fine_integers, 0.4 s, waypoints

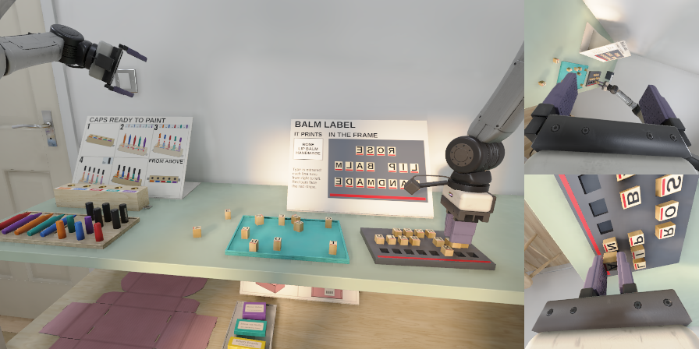R 247 -490 862, 0 0 -100, 98 20 0, 19. L 223 327 1194, 62 -66 -42, 27 -33 91, 94. Base. Camera -434 -331 1151, 89 38 -27, 39 -92 0
24684,-49018,86217,-19899,-24263,-54,1881,22348,32747,119440,19082,7259,4924,9400,0,0,0

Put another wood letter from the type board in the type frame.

25364,-50325,85653,-18637,-25297,21,983,22361,32745,119421,19079,7257,4926,9400,-23,13,3
